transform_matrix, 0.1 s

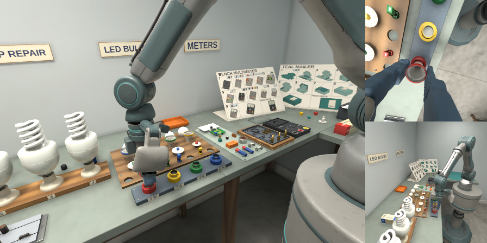R 363 405 57, -4 1 -100, -100 -1 4, 38. Base. Camera -42 502 385, 82 -43 -37, -48 -87 -6
matrix: 0.009 -0.999 -0.039 0.363 -1.000 -0.010 0.012 0.405 -0.012 0.039 -0.999 0.057; gripper: 0.038
base: 0.000 0.000 0.000

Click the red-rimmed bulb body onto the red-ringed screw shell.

matrix: 0.009 -0.999 -0.046 0.363 -1.000 -0.010 0.005 0.405 -0.006 0.046 -0.999 0.057; gripper: 0.026
